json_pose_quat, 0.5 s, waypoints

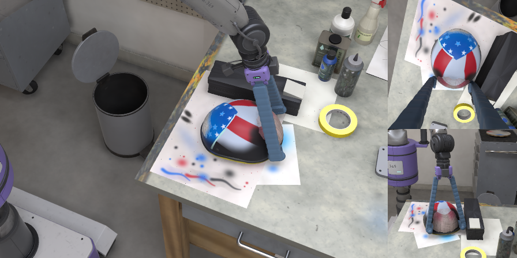R 821 469 862, 28 8 -96, -29 96 -1, 141. Camera 940 -399 2094, -23 52 -82, 92 40 0
{"arm": {"position": [0.821, 0.469, 0.862], "rotation": [0.147, -0.144, 0.978, 0.018], "gripper": 0.141}}

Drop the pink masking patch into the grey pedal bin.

{"arm": {"position": [0.841, 0.472, 0.902], "rotation": [0.150, -0.145, 0.978, 0.023], "gripper": 0.136}}
